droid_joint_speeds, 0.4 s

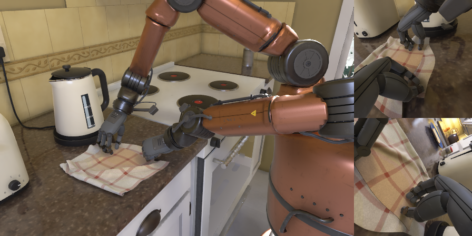R joints 53 35 -25 102 87 41 -148, 276 -601 927, 1 -12 -99, 100 0 2, 16, tips 11 25 105, 17 54 105, 4 54 105, -11 54 102. L joints -37 101 48 65 -109 23 92, 229 -486 925, -44 -39 -81, -69 72 3, 0, tips 13 -31 104, 14 -48 105, 6 -37 59, -8 -33 54. Torso joints 205. Camera 740 -80 1353, -76 -48 -43, -53 85 0

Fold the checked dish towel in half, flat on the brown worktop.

[-0.01, -0.01, 0.00, 0.03, 0.03, -0.01, -0.04, 0.78, 0.005, 0.000, -0.001, 0.000, 0.000, 0.000, 0.000, 0.000, 0.000, 0.000, 0.000, 0.000, 0.02, -0.07, 0.01, 0.12, -0.16, 0.11, 0.21, 0.50, 0.002, 0.070, -0.002, -0.001, -0.069, -0.005, 0.000, 0.000, 0.010, 0.000, 0.000, 0.000, 0.002]
